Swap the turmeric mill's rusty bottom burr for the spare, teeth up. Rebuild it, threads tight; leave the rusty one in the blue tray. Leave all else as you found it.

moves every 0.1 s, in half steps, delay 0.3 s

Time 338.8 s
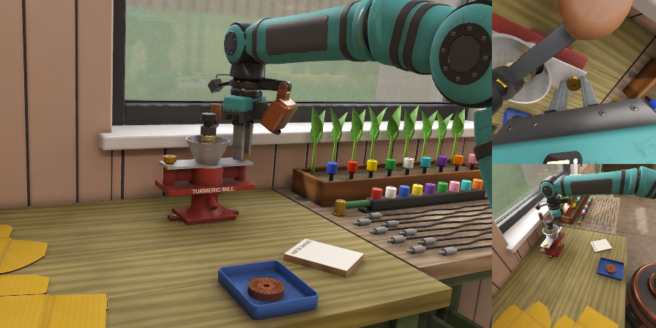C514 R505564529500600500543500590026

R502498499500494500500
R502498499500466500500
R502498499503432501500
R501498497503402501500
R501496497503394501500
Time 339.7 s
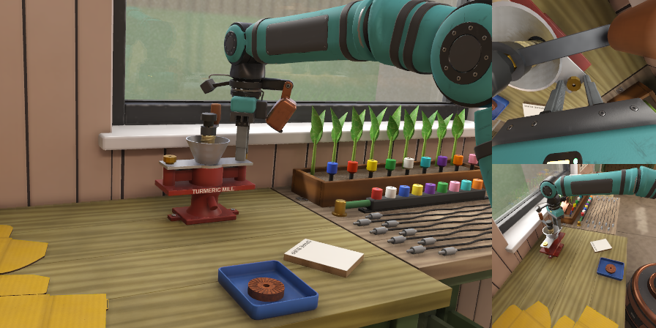C514 R504564529500600500496500600036

hold
R502496498
R502496498500502500465
hold
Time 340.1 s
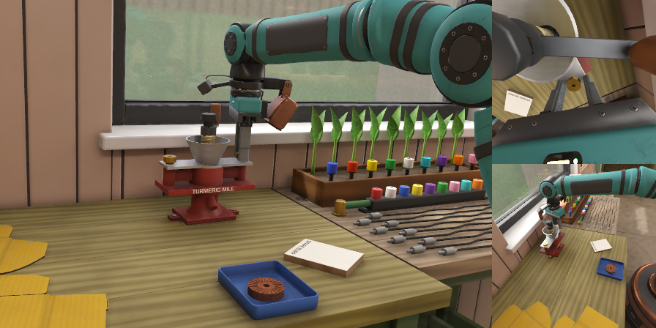C514 R504565530500600500481500598036

hold
hold
R502498498500518500500
R502498498500552500500
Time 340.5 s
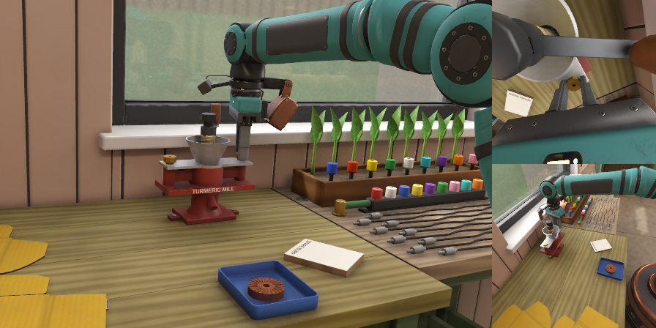C514 R504564530500600500482500598023

R502498498500584500500
R502498498500606500500
R502498498500594500500
R502498500500564500500
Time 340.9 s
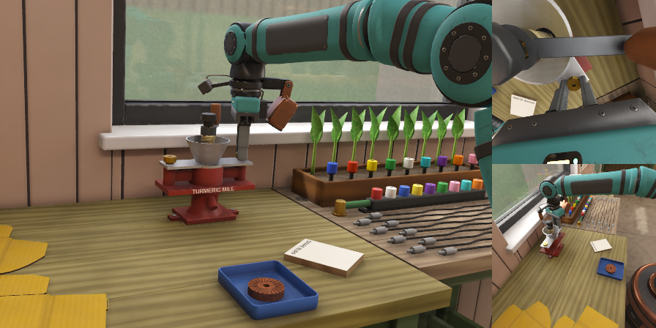C514 R504564529500600500502500600023

hold
hold
hold
hold
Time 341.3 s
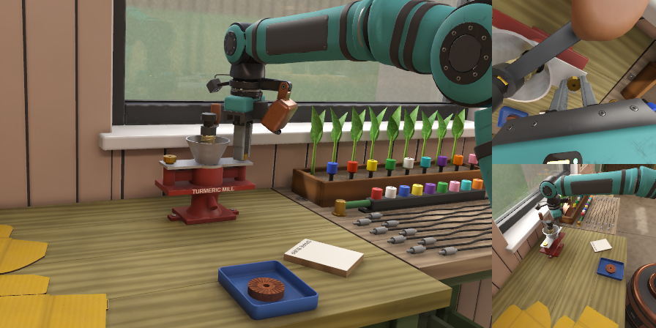C514 R504564529500600500542500591023

R502498499500500500512
hold
hold
hold
R504496498500494500500
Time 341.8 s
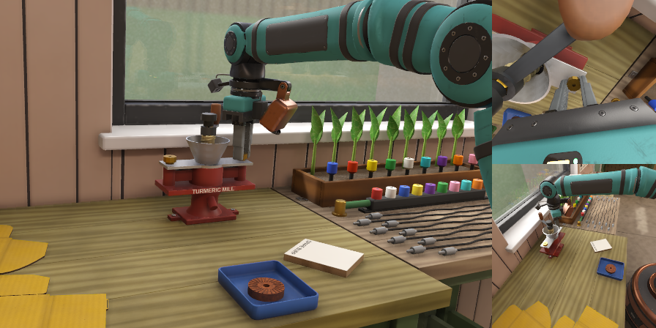C514 R504565530500600500543500590035

R502496499500466500500
R502496499500432500500
R501496497501402502500
R501496497501394502500
R502496498500418500500
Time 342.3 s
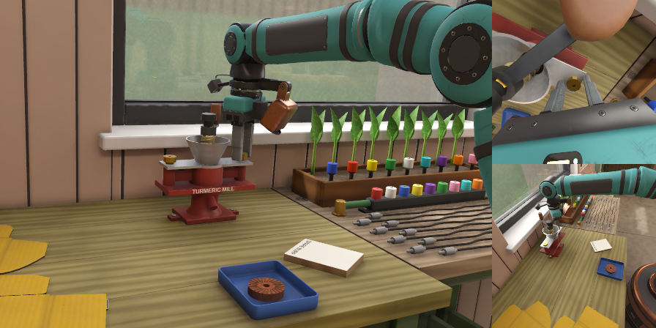C514 R505565530500600500536500593035

hold
hold
hold
hold
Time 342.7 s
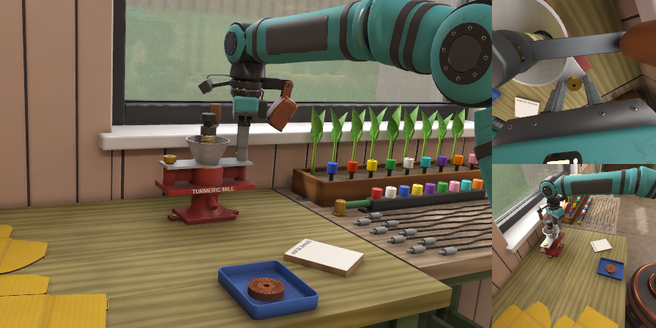C514 R504564529500600500486500599035

hold
R502498498502500500465
hold
hold
R502496498
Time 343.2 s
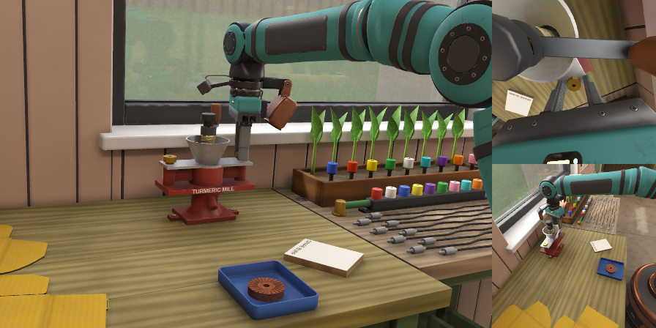C514 R504564530500600500482500598035

R502496498500520502500
R502496498500552502500
R502496498500586500500
R502496498500606500500
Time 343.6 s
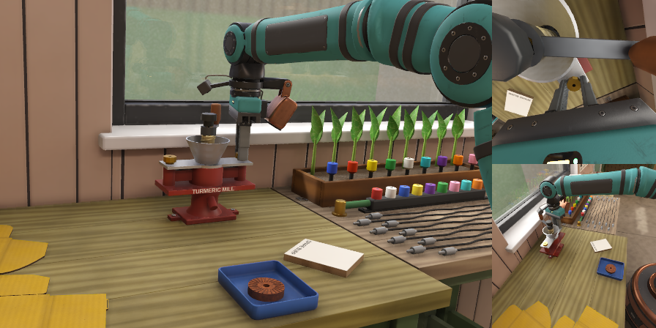C514 R504564529500600500483500599024

R502496498500596500500
R502496498500564500500
hold
R504496498500514500500
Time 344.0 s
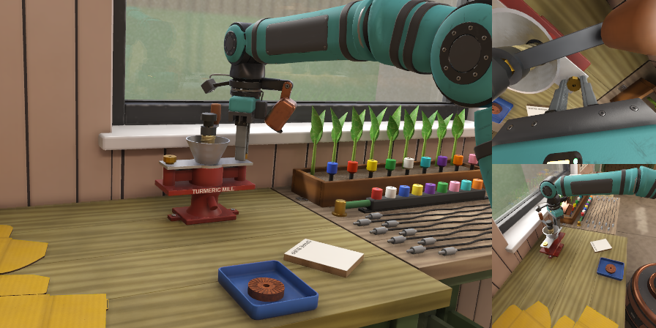C514 R504564530500600500530500596024

hold
hold
R504496498500504500511
hold
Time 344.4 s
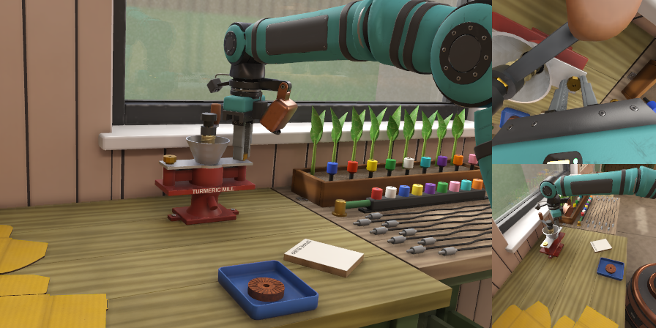C514 R504564530500600500541500591024

hold
R502498499
R502498499500496500500
R502498499500466500500
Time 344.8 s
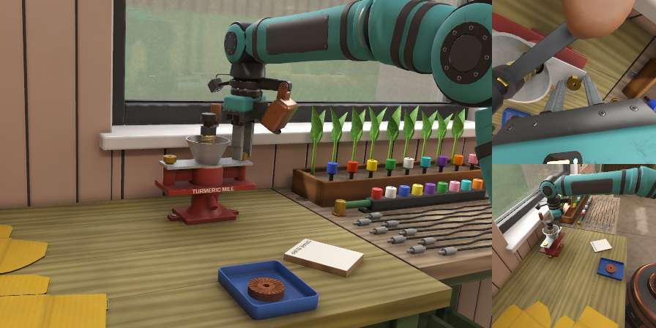C514 R505564529500600500543500590035

R502498499500432500500
R502498499500402500500
R501498497500394500500
R502496498500420500500
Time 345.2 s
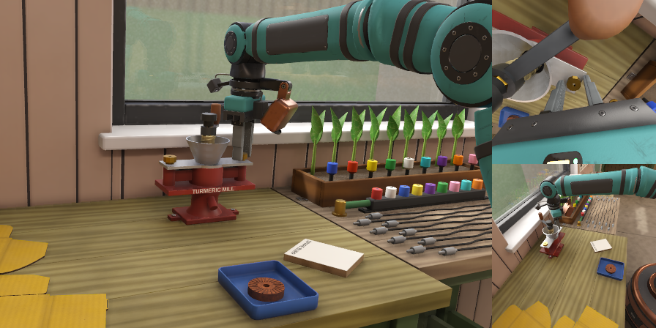C514 R505564530500600500531500595035

hold
R502496498500482502500
hold
hold
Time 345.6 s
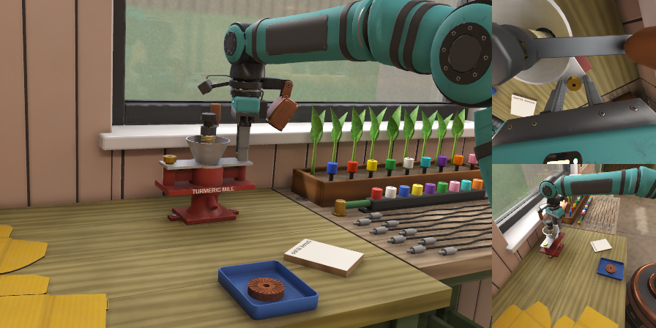C514 R505564529500600500484500599035

hold
hold
R502498498500500500465
hold
hold
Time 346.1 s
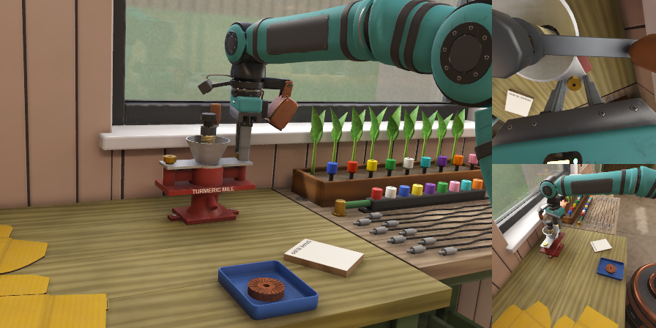C514 R505564529499600500482500598035

hold
R502498498500518500500
R502498498500552500500
R502498498500578500500
R502498498500584500500
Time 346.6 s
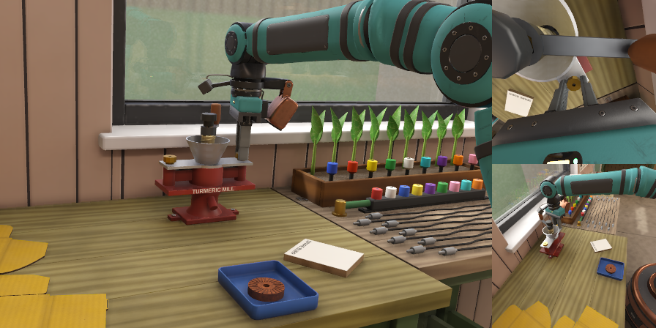C514 R505564530499600500482500598025

R502498498500574500500
R502498498500564500500
R502498500500550500500
hold
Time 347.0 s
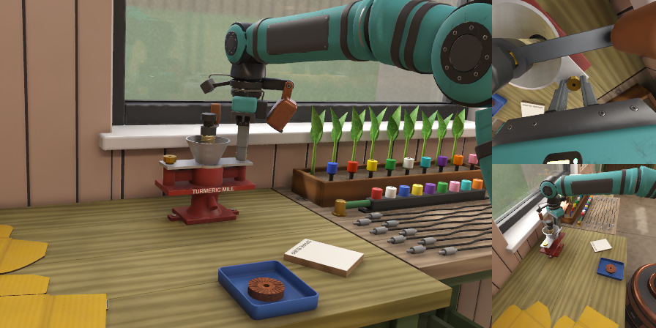C514 R505564529500600500518500598024

hold
R502498499500510500500
hold
hold
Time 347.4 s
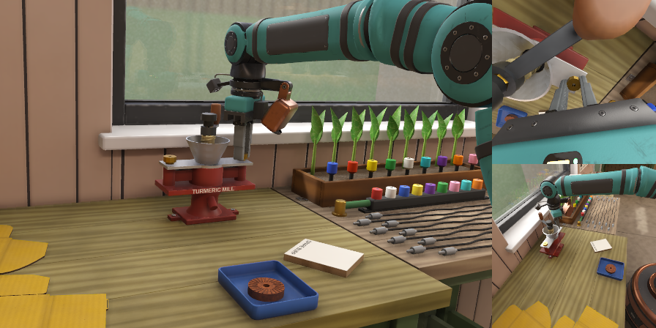C514 R505564529500600500540500592023

R502498499500506500512
hold
hold
hold
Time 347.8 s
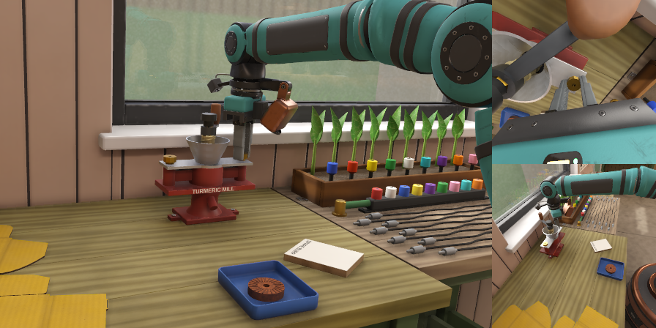C514 R505564529500600500541500591028

R503492496
R503474496
R502448499
R502412499
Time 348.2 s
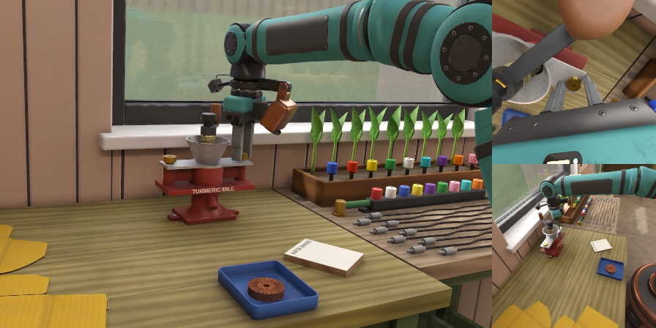C514 R505565530500600500543500590035

R502382499
R502362499
R502356499
R502364499
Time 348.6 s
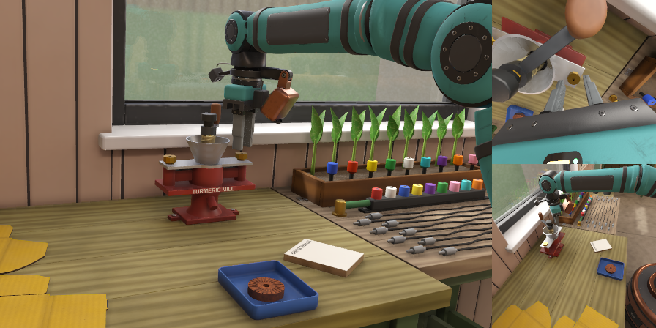C514 R505554530500600500543500590035

R504380498
R503404496
R503430496
R501458497
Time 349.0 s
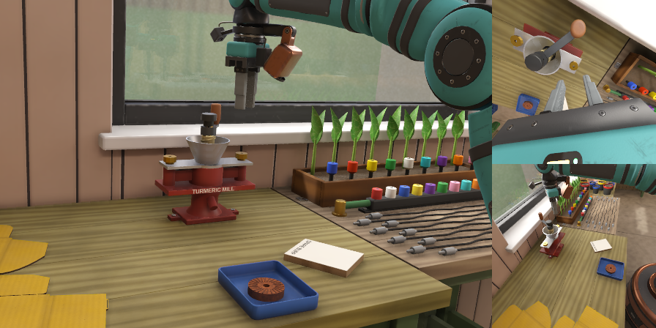C514 R504533530500600500543500590035

R502478499
hold
hold
hold
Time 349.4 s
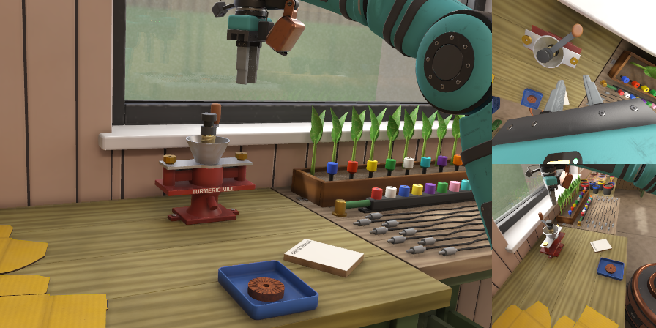C514 R504525529500600500543500590035

hold
hold
hold
hold
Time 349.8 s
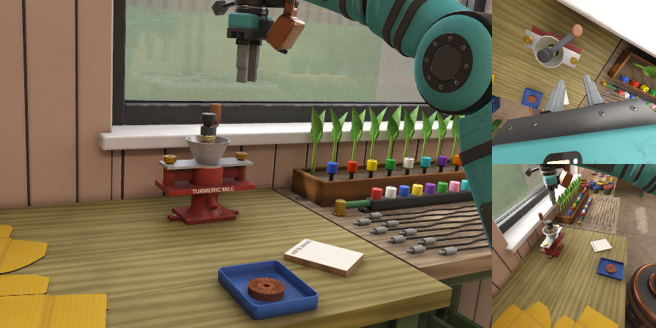C514 R504524530500600500543500590035

hold
hold
hold
hold
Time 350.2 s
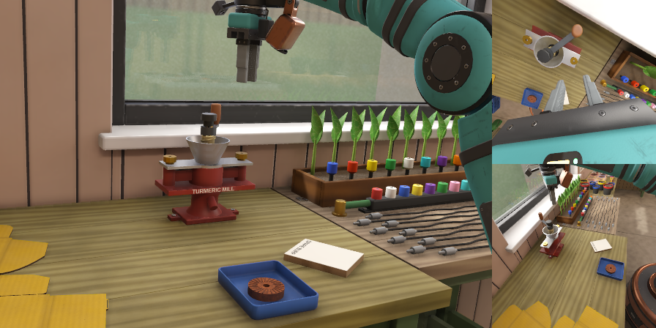C514 R504524530500600500543500590035

hold
hold
hold
hold
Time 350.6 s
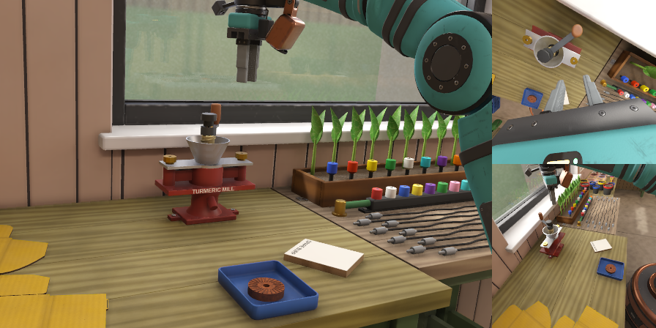C514 R504524530500600500543500590035

done
